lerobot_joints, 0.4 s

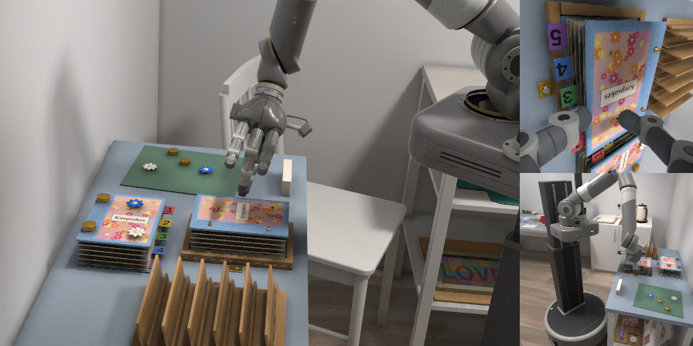R joints -40 50 -34 119 57 81 161, 446 249 103, -22 62 -75, -45 62 65, 28, tips 0 -28 175, 30 117 163, 0 23 178, -30 113 166. Torso joints 830. Base. Camera -428 1441 866, 51 -73 -45, -79 -60 7
{"j1.pos": -39.6, "j2.pos": 50.0, "j3.pos": -34.1, "j4.pos": 118.7, "j5.pos": 57.4, "j6.pos": 81.2, "j7.pos": 160.8, "grip.pos": 18, "thumb_x.pos": 0.0, "thumb_y.pos": -27.6, "thumb_z.pos": 175.4, "index_x.pos": 30.3, "index_y.pos": 117.4, "index_z.pos": 163.4, "middle_x.pos": 0.0, "middle_y.pos": 23.2, "middle_z.pos": 177.5, "ring_x.pos": -30.3, "ring_y.pos": 113.2, "ring_z.pos": 165.9, "t1.pos": 830.2, "forward.pos": 0.0, "left.pos": 0.0, "turn_left.pos": 0.0}

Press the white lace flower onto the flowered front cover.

{"j1.pos": -40.0, "j2.pos": 48.2, "j3.pos": -34.9, "j4.pos": 119.1, "j5.pos": 55.8, "j6.pos": 81.7, "j7.pos": 161.8, "grip.pos": 15, "thumb_x.pos": 0.0, "thumb_y.pos": -24.6, "thumb_z.pos": 175.4, "index_x.pos": 30.3, "index_y.pos": 124.3, "index_z.pos": 156.8, "middle_x.pos": 0.0, "middle_y.pos": 22.2, "middle_z.pos": 177.6, "ring_x.pos": -30.3, "ring_y.pos": 123.4, "ring_z.pos": 157.5, "t1.pos": 830.2, "forward.pos": 0.2, "left.pos": 0.0, "turn_left.pos": 0.0}
